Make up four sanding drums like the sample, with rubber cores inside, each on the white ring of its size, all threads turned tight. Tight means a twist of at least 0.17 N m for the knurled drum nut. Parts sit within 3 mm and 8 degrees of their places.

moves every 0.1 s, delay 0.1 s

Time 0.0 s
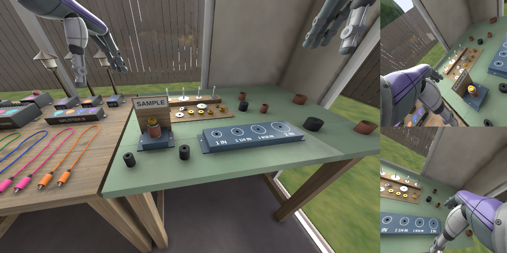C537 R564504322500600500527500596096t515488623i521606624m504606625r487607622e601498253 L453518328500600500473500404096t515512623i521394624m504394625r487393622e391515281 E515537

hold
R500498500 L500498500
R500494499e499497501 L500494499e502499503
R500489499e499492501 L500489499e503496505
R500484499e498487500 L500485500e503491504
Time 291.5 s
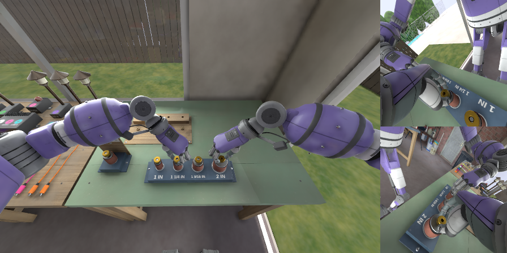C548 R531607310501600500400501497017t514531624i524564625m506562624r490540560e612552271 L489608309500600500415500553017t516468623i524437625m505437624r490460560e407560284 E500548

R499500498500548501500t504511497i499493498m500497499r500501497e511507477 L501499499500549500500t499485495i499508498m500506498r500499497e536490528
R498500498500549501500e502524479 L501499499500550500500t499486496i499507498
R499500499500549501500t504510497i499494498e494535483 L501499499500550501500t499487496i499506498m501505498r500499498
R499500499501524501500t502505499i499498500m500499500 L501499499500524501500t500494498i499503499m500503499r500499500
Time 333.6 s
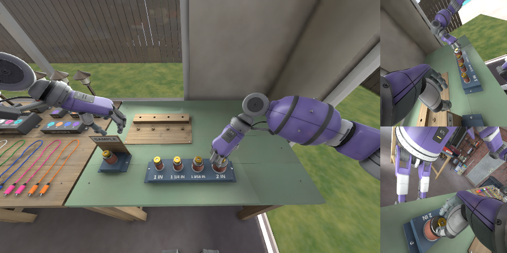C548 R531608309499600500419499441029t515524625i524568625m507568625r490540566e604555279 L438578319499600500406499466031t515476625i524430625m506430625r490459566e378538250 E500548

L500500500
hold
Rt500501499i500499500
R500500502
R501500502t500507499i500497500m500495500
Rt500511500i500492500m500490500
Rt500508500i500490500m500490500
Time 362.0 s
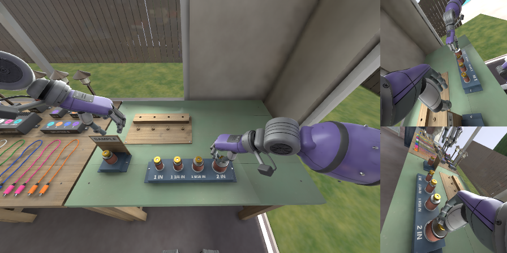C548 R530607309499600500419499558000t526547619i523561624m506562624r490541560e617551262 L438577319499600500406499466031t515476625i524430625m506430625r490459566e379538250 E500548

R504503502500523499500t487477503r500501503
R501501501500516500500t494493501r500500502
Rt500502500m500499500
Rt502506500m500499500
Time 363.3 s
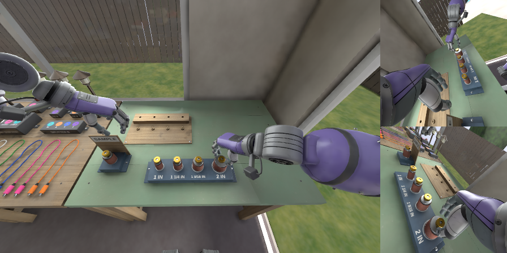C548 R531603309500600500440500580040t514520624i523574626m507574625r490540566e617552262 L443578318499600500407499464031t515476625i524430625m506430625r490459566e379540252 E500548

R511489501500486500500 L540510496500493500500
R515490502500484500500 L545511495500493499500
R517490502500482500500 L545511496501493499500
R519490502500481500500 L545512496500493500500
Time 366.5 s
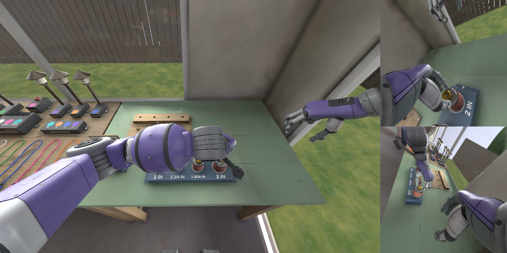C548 R588577314499600500418499557050t514515624i524579625m507579625r490540566e628528232 L531607310500600500436500424031t515476625i524430625m506430625r490459566e441574292 E500548

L500501500
hold
hold
L501500500t500498500i500501500
Lt500493498i500503499m500502499
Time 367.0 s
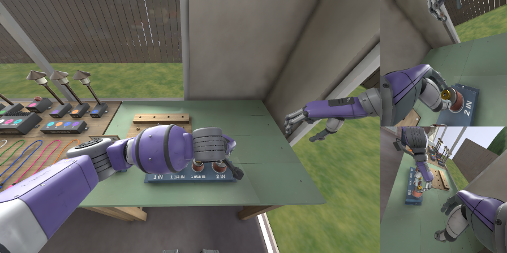C548 R588577314499600500418499557050t514515624i523579625m507579625r490540566e628528232 L531608310500600500436500424030t515475625i524431625m506430625r490459566e441575291 E500548

L501500500t500497500i500502500m500502500
Lt500496500i500507500m500507500
Lt500502501i500510501m500510501
Lt500496499i500502500m500501500
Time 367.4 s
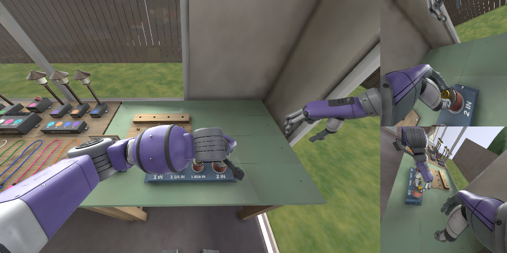C548 R588577314499600500418499557050t514515624i524579625m507579625r490540566e628528232 L532608310500600500436500424023t515473625i524435625m506435625r490459566e441575291 E500548

Lt501487496i499501498m500501498r500500498
Lt502476492i498504496m500504496r500500497
Lt503476491i498509496m500508496
Lt502477492i499511497m499510496r500500497
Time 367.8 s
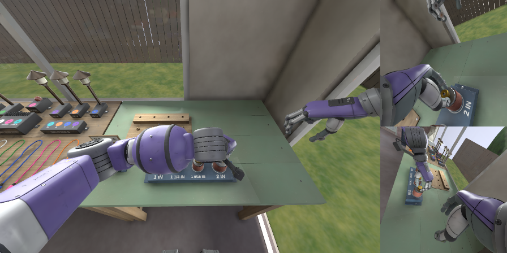C548 R588577314499600500418499557050t514515624i524579625m507579625r490540566e628528232 L531608309500600500435500424018t515469623i523436624m506436624r490459563e441575291 E500548

Lt502479493r500500497
hold
Lt502478492m500510496r500500497
hold
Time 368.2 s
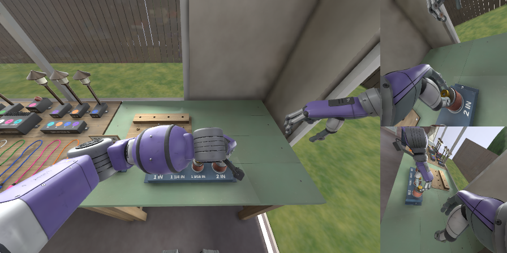C548 R588577314499600500418499557050t514515624i524579625m507579625r490540566e628528232 L531608309500600500435500424017t515469624i524438625m505436624r490459560e441575291 E500548

hold
Lr500499498
hold
L500500501500501500500
L500500501500508500500t501478492r500499499
L500500501500516500500
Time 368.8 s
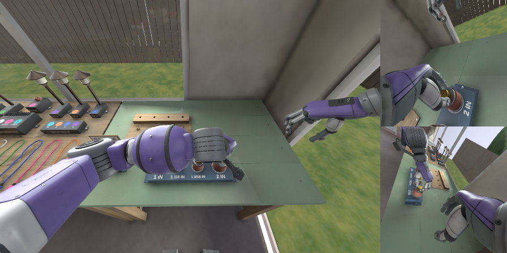C548 R588577314499600500418499557050t514515624i524579625m507579625r490540566e628528232 L531608310500600500435500424017t515469624i524438625m506436624r490458557e441575291 E500548

L500500501500519500500
L500499501500520500500e489488506
L501499501500520500500
L501500501500518500500
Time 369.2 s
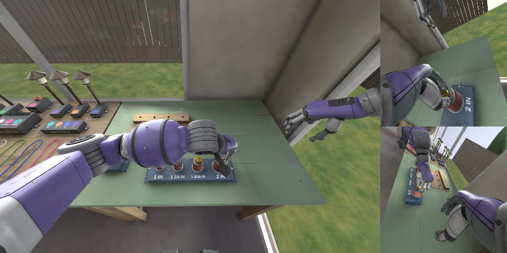C548 R588577314499600500418500557050t514515624i524579625m507579625r490540566e628528232 L531608310499600500418499443017t516469624i524438625m506437624r490458556e437571293 E500548

L501499501500512499500
hold
hold
L501500500500509500500
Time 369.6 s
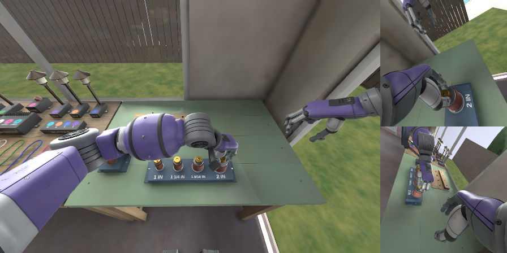C548 R588577314499600500418499557050t514515624i523579625m507579625r490540566e628528232 L531608310500600500409500458016t517469624i524438625m506438624r490458556e435568294 E500548

L501500499500517500500t498478492m500507497r500499499
L501499500500520500500
L501499500500519500500
L501499500500512499500
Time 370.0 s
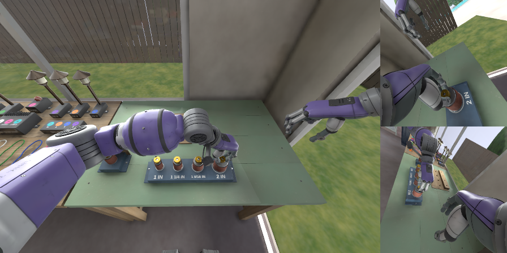C548 R588577314500600500418500557050t514515624i524579625m507579625r490540566e628528232 L531608310499600500403499476016t517469624i524438625m505438624r490457556e435566295 E500548

L501499500500505499500
hold
Lt497478492
L501499500500502500500
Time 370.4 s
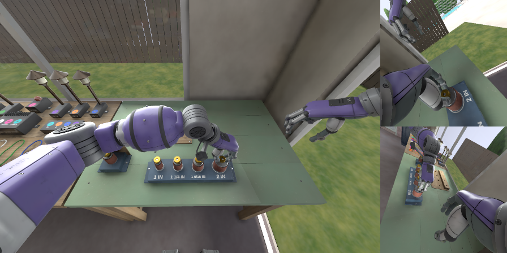C548 R588577314499600500418500557050t514515624i524579625m507579625r490540566e628528232 L531608310500600500401500487016t517469624i524438625m505438624r490457555e434565296 E500548

L501499499500509500500
L501500499500516500500
L502500500500519500500
L502499500500520500500t496478492
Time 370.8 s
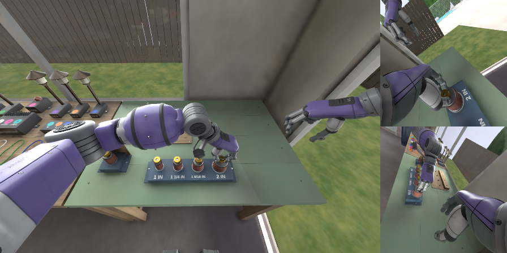C548 R588577314500600500418500557050t514515624i524579625m507579625r490540566e628528232 L531608310500600500400500502016t516469624i524438625m505438624r490457555e436563297 E500548

L501499499500521500500
L501499499500519500500e509494505
L502499499500512500500
hold
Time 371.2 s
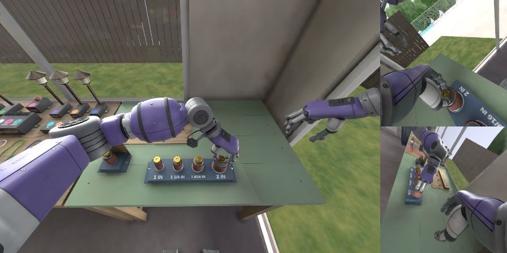C548 R588577314500600500418500557050t514515624i524579625m507579625r490540566e628528232 L531608310499600500403499526016t516469624i524437625m505439624r490457555e438561298 E500548

hold
L500500500500500500500
hold
hold
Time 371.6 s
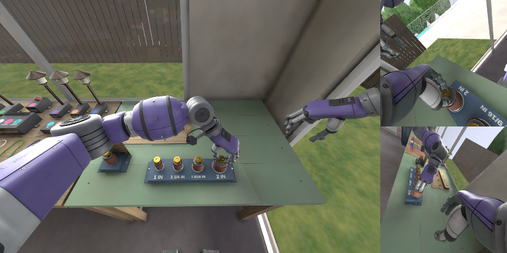C548 R588577314499600500418499557050t514515624i524579625m507579625r490540566e628528232 L531608310499600500404499529016t516469624i524437625m505439624r490457555e439561299 E500548

Lt495478492i498511496m501506498
L500500500500500500500
hold
hold
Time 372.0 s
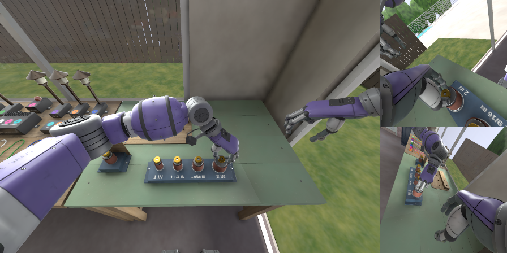C548 R588577314499600500418499557050t514515624i524579625m507579625r490540566e628528232 L531608310499600501404499528017t515469624i524437625m506438624r490457555e438561299 E500548

hold
Lt496480492m500506497
Lt497490497i499505499m500503499
Lt500501500i500499500m500500501
Lm500499500
Lt500501500i500499500m500498500
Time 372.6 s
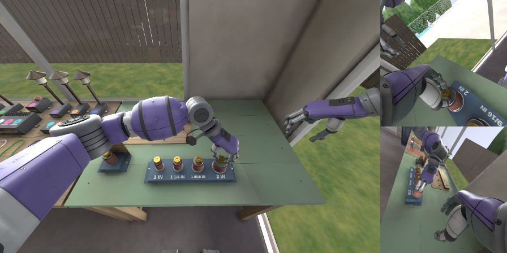C548 R588577314499600500418499557050t514515624i524579625m507579625r490540566e628528232 L531608310499600501404499529020t516471624i524435625m506437625r490457555e438561299 E500548

Lt499501500i500498500
Lm500498500
L500500500500497500500
L501500499500491499500i500501500
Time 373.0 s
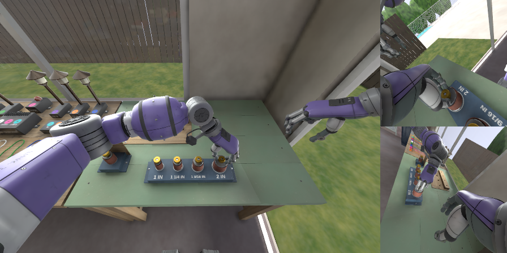C548 R588577314499600500418499557050t514515624i523579625m507579625r490540566e628528232 L531608310499600501404499527023t515472624i524433625m506435624r490457555e438561299 E500548

L501500499500481499500
L500500499500471500500
L500500500500467500500
L500499500500465500500
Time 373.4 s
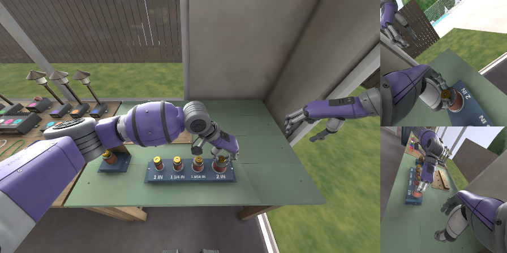C548 R588577314499600500418499557050t514515624i524579625m507579625r490540566e628528232 L531608310499600501401499489023t515472624i524434625m506435625r490457555e434563297 E500548

L500499500500474499500
L501499500500487499500
hold
Lt501499499
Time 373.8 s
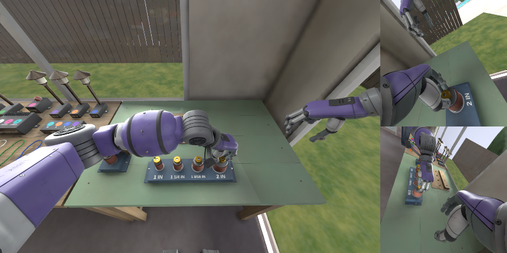C548 R588577314499600500418499557050t514515624i523579625m507579625r490540566e628528232 L531607310500600500406500466023t515473624i524434625m506435625r490457555e434566295 E500548

Lt501499500i500499501m500499501r500501502
Lt501500500i500504500m500503501r500503511
L501501500t500501500
Lt500501500i500506500m500505500
Li500505500m500505500
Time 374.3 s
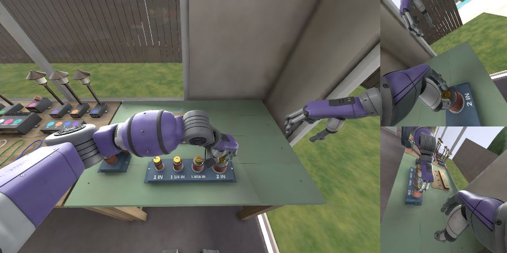C548 R588577314499600500418499557050t514515624i524579625m507579625r490540566e628528232 L532608310500600500406500466022t515474624i524438625m506437626r490460565e434566295 E500548

Li500505500m500505500
Lt501491498i499503498m500503498r500500499
Lt502482495i498506497m500506496r500500497
Lt502474491i498510495m500510494
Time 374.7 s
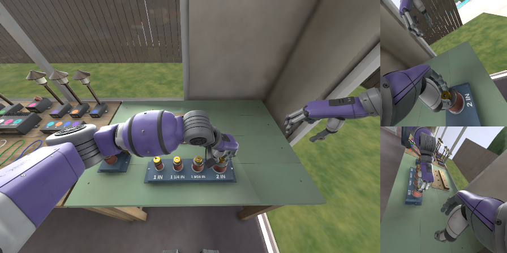C548 R588577314499600500418499557050t514515624i524579625m507579625r490540566e628528232 L532608310500600500406500466019t515473624i524440625m506440625r490460566e434566295 E500548

L500499500500505500500t502476492i498511496r500500497
L500499500500513500500t502476492i498512496m499511495r500500497
L500499500500518500500
L500499500500520500500r500500497
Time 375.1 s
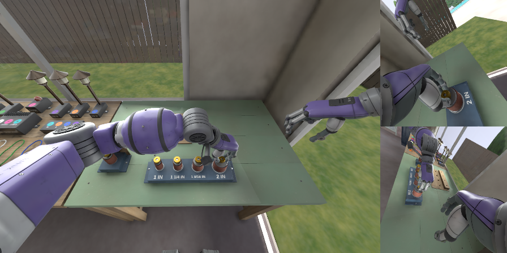C548 R588577314499600500418499557050t514515624i524579625m507579625r490540566e628528232 L531608310500600500402500478017t517471624i524439625m506440625r490460562e434565296 E500548

L501499500500520500500t499477492i498514495r500500497
L500499499500520500500
L500499499500517500500t496477492m500509496r500499497
R500500500 L500499499500511500500
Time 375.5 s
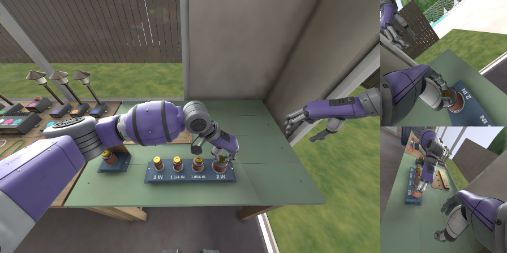C548 R588577314499600500418500557050t514515624i523579625m507579625r490540566e628528232 L531608310500600500400500509016t520471624i524439625m505442625r490459558e436561298 E500548

L500499499500508500500
L501499499500507500500t494477492r500499499
L501499499500507500500
L500499499500507500500
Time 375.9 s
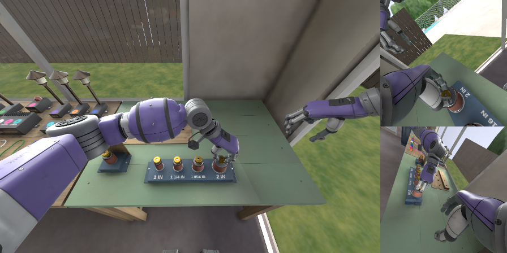C548 R588577314499600500418500557050t514515624i524579625m507579625r490540566e628528232 L531608310500600500402500519016t517471624i524439625m505442625r490458556e437561298 E500548

L500499499500505500500
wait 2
Lt497484495i498510497m500506497r500499500
Lt499495499i499503499m500502499r500499500
Lt500501500i500499500m500499500r500501500
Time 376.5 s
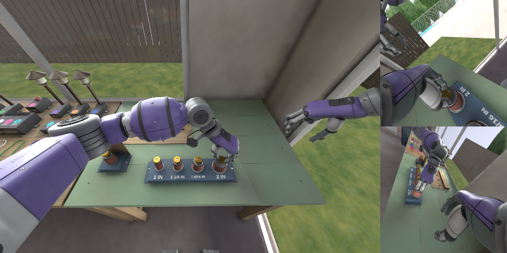C548 R588577314499600500418500557050t514515624i524579625m507579625r490540566e628528232 L531608310500600500403500524016t516471624i524438626m505442625r490457556e438561298 E500548

Lt500501500i500499500m500498500r500501500
Lt500501500i500498500m500498500
Lt500501500i500497500m500498500
Lt500503500i500496500m500497500
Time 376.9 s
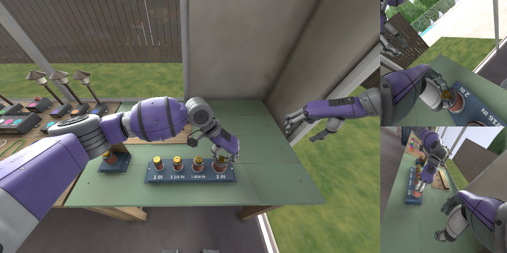C548 R588577314499600500418499557050t514515624i524579625m507579625r490540566e628528232 L532607309500600500403500524021t517474624i524437626m505439625r490458556e438561299 E500548

Lm500497500
Li500497500m500496500r500500502
Lt499499500m501496500r500501505
L500501500500499500500r500502506
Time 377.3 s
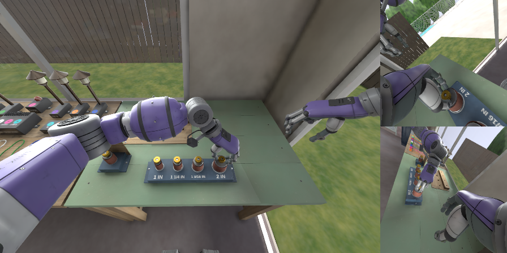C548 R588577314499600500418499557050t514515624i523579625m507579625r490540566e628528232 L531607309500600500403500524027t516476624i524433626m505436625r490458556e438561299 E500548

L499501500500493500500m501498500r500502506
L499501500500484500500r500501505e491498499
L499501501500472500500
L499500500500462500500
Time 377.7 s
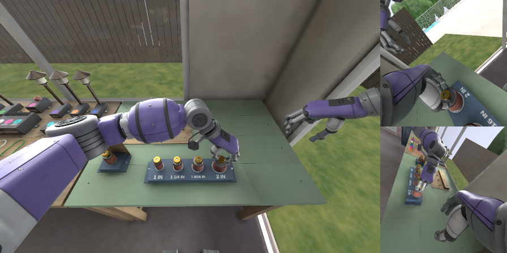C548 R588577314499600500418499557050t514515624i524579625m507579625r490540566e628528232 L531608310500600501400500507028t516475624i524432626m506433625r490460564e435561298 E500548

L500500499500458500500
L501500500500461500500r500500501
L501499501500476499500
hold
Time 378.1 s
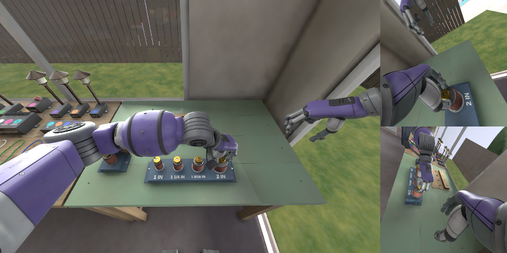C548 R588577314499600500418499557050t514515624i523579625m507579625r490540566e628528232 L531608309500600500412500453028t516475624i524432626m506433625r490460566e435566295 E500548

L500500500500499500500
L500501500
hold
L501500499
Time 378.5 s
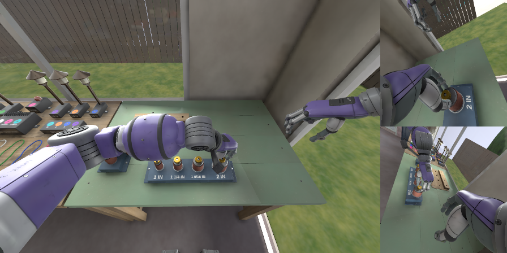C548 R588577314499600500418499557050t514515624i524579625m507579625r490540566e628528232 L531608310500600500413500450028t516475624i524432626m506433625r490460566e435566295 E500548

L501500499t499497500i500504500m500502500
Lt499491500i500510500m500508500
Lt500497500i499502500m500501500
Lt501490497i499503498m500503498r500499498
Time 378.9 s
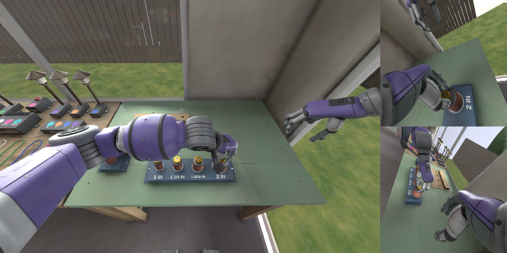C548 R588577314499600500418500557050t514515624i524579625m507579625r490540566e628528232 L531608309500600500413500450020t515472625i524438626m506437625r490460566e435566295 E500548

Lt502481493i498506497m500505497r500500497
Lt503475490i498510496m500509496r500500497
Lr500500497
Lt503476492i499511497m500509497r500500497
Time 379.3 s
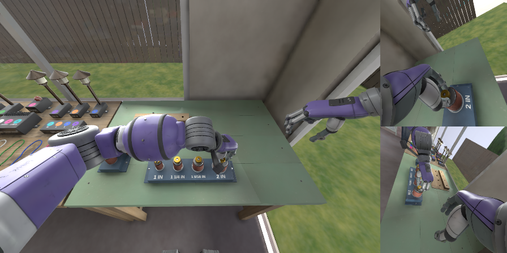C548 R588577314499600500418500557050t514515624i523579625m507579625r490540566e628528232 L531608309500600500413500450017t515469623i523437625m506437624r490460563e435566295 E500548

Lr500500497
Lr500500497
L501500500500502500500t502476491i498511496r500499497
L501500500500509500500
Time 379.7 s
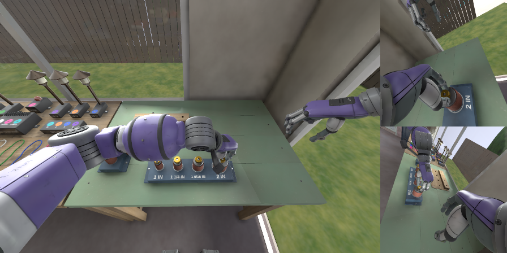C548 R588577314499600500418500557050t514515624i524579625m507579625r490540566e628528232 L531608309500600500413500451017t515469624i524438625m506438624r490460559e435566295 E500548

L501500501500516500500
L501500501500519500500r500499498
L501500500500520500500
L501500499500520500500
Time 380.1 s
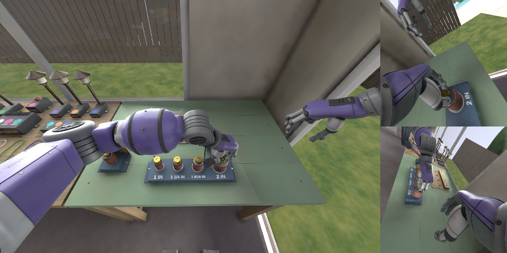C548 R588577314500600500418500557050t514515624i523579625m507579625r490540566e628528232 L531608310500600500404500472016t518469624i524438625m506439624r490458557e434564296 E500548

L501500499500520500500t498476491r500499499
L501500499500520500500
L501499499500518500500
L501499499500512500500
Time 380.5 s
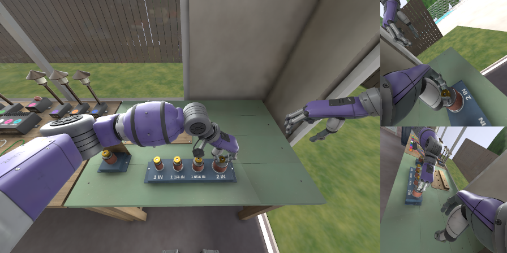C548 R588577314500600500418500557050t514515624i523579625m507579625r490540566e628528232 L531608309499600501400499503016t519469624i524437625m506439624r490457556e435560298 E500548

hold
Lt495477491
hold
L501500499499502500500t494477491
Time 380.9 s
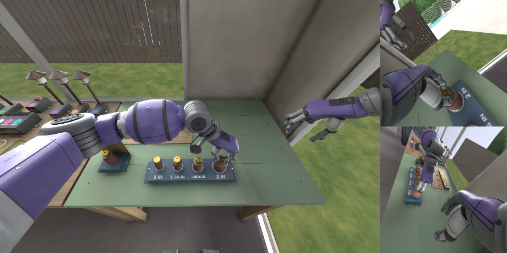C548 R588577314499600500418500557050t514515624i524579625m507579625r490540566e628528232 L531608310499600501400499507016t520469624i524437625m506440624r490457556e435559298 E500548

L501500499499507500500
L501499498500510500500
L501499498500508500500t493477491
hold
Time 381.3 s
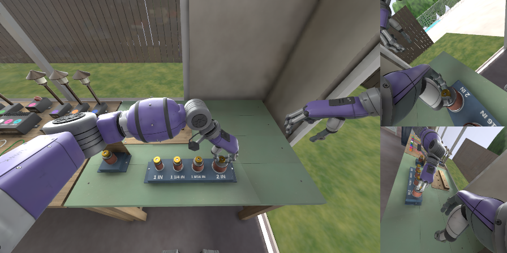C548 R588577314499600500418500557050t514515624i523579625m507579625r490540566e628528232 L531608310500600500401500516016t520469624i524437625m506440624r490457556e436559299 E500548

Lt492477491
hold
L500500500500500500500
Lt491477491
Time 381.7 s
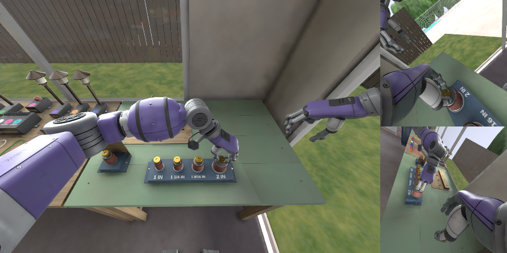C548 R588577314499600500418500557050t514515624i524579625m507579625r490540566e628528232 L531608310500600500401500517016t519469624i524437625m506440624r490457556e436559299 E500548

hold
hold
Lt496482494i499510497m500506497
Lt497493498i500504499m500502499
Lt500501500i500499500m500499500
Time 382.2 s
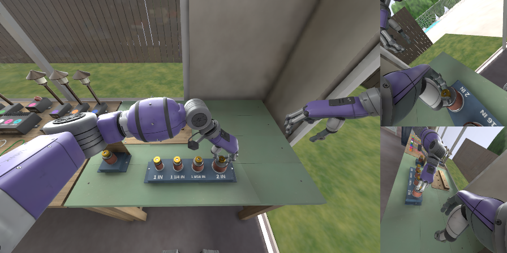C548 R588577314499600500418500557050t514515624i524579625m507579625r490540566e628528232 L531608310500600500401500516016t518469624i524437625m506439624r490457556e436559299 E500548

hold
Lt499501500i500498500m500498500
Lt499502500i500498500m500497500
Lt499503500i500496500m500496500
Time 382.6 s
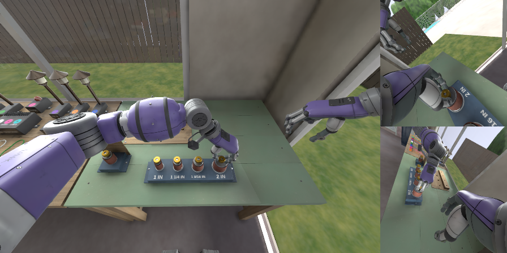C548 R588577314499600500418499557050t514515624i524579625m507579625r490540566e628528232 L531608310500600500401500517021t519472624i524434625m505437624r490457556e436559299 E500548

Lt499503500i500498500
Lm500497500r500501502
Lt498501500i500499500m500498501r500501505
Lt498501500m501498501r500502508
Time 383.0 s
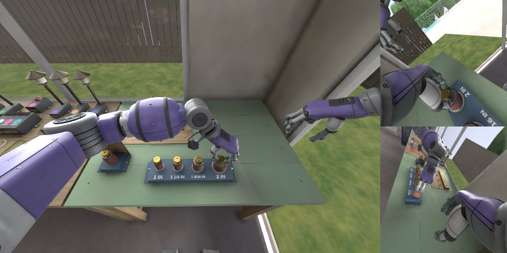C548 R588577314499600500418499557050t514515624i524579625m507579625r490540566e628528232 L531608310500600500401500517027t518475624i524432625m506434624r490457556e436559299 E500548

L501498499t498501500m501498501r500502506
L501495498t498501500r500501505
L501490498500499500500
L499488500500497500500r500500502
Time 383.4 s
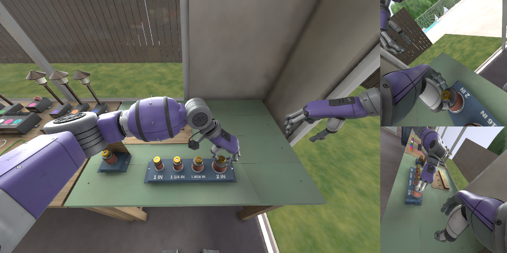C548 R588577314499600500418499557050t514515624i524579625m507579625r490540566e628528232 L531606309500600500401500517030t516476624i524431625m506431625r490460564e436558299 E500548

L495488500500491500500
L489489500500486500500
L478491500500484500500
L467494500500482500500
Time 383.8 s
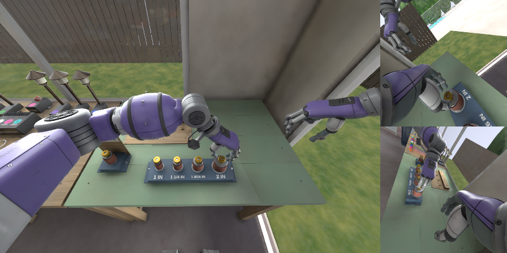C548 R588577314499600500418499557050t514515624i523579625m507579625r490540566e628528232 L528601309500600501400500502030t515476624i524431625m506431625r490460566e429556298 E500548

L462499500500482500500
L463503500500482500500
L471507500500481500500
L483510500500482500500e484505488
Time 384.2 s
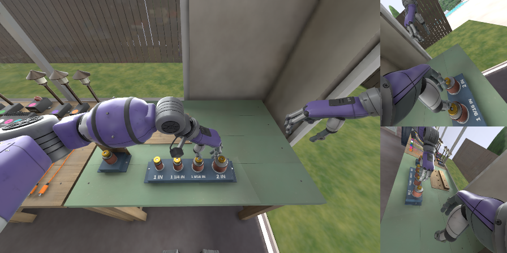C548 R588577314499600500418499557050t514515624i524579625m507579625r490540566e628528232 L514601309500600501403500478030t515476624i524431625m507431625r490460566e417557292 E500548

L492512500500483500500
L498512500500486500500
L500510500500491500500
L501507500500496500500
